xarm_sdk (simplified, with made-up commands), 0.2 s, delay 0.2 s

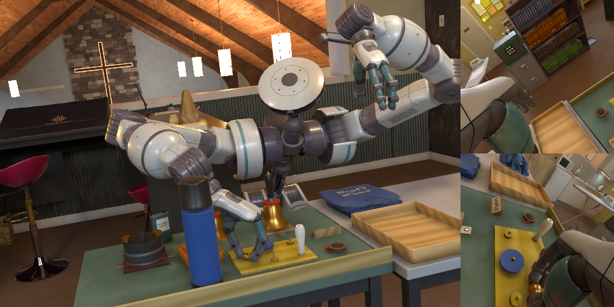R 806 -343 27, 1 0 -100, 54 84 1, 16, tips 22 38 153, 34 74 154, 9 75 154. L 717 60 343, 0 0 -100, -100 0 0, 119, tips 21 14 152, 30 -130 154, 6 -130 154. Base. Camera 1835 -536 483, -97 17 -19, 19 97 -11
right.set_servo_cartesian([806.4, -343.1, 26.8, 179.6, 0.4, 147.5])
right.set_gripper_position(117)
right.move_thumb(21.5, 37.7, 153.0)
right.move_index(33.7, 74.2, 154.2)
right.move_middle(8.9, 74.8, 154.0)
left.set_servo_cartesian([717.5, 59.7, 343.2, 179.9, 0.0, -90.0])
left.set_gripper_position(850)
left.move_thumb(21.5, 13.6, 151.9)
left.move_index(29.9, -129.6, 153.6)
left.move_middle(5.8, -130.1, 154.5)
base.move(0.0, 0.0, 0.0)

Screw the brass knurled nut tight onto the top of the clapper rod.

right.set_servo_cartesian([806.5, -343.2, 26.4, 179.5, 0.4, 147.5])
right.set_gripper_position(0)
right.move_thumb(21.8, 45.1, 151.8)
right.move_index(33.4, 71.3, 152.9)
right.move_middle(8.9, 71.0, 153.1)
left.set_servo_cartesian([717.6, 59.6, 343.1, 179.9, 0.0, -90.0])
base.move(-0.1, 0.0, 0.0)
